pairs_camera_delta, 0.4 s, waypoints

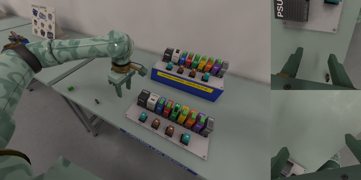R 572 94 227, 0 69 73, 40 67 -63, 110. L -51 3 496, 0 68 73, -59 59 -56, 50. Base. Head 22 47. Camera 480, 0 -69 -73

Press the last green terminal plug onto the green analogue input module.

R: position x=+0 y=+0 z=+0 rotation rx=+0.0 ry=+0.0 rz=+0.0 | L: position x=-145 y=-32 z=+42 rotation rx=-0.3 ry=+1.6 rz=+2.2 | base forward=+0 left=+0 turn_left=+0.0
